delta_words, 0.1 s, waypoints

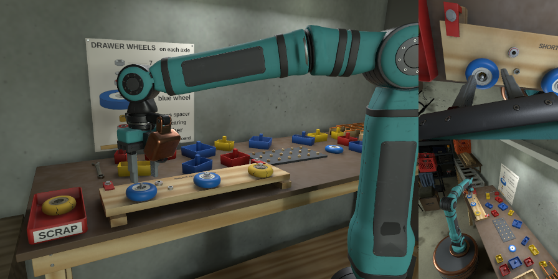R -158 254 667, 0 100 0, 68 0 73, 48. Base. Camera 345, 0 24 97, 100 -1 0

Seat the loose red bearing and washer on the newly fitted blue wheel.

R right 21 down 3 away 54 tipaway 0 close 22 B500500500
